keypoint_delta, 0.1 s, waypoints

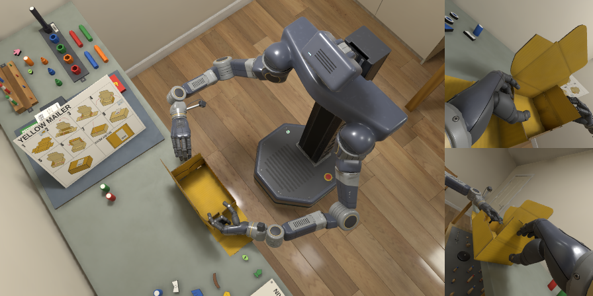R -214 1393 492, 5 69 -72, 18 -72 -67, 55, tips 16 21 127, 21 87 128, 4 94 125, -12 97 122, -28 97 106. L -92 1421 261, -59 11 80, 81 -4 59, 38, tips 16 -10 125, 17 -83 126, 6 -44 73, -10 -41 65, -21 -40 59. Base. Camera 2372, -5 94 34, 100 5 0

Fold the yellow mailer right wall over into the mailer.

R508500489500492490496503504t500509498i500495500m500496500r500498500l500500500 L498504499506498504498502499t500500500i498499500m500500500r500500500l500500500 B501500500
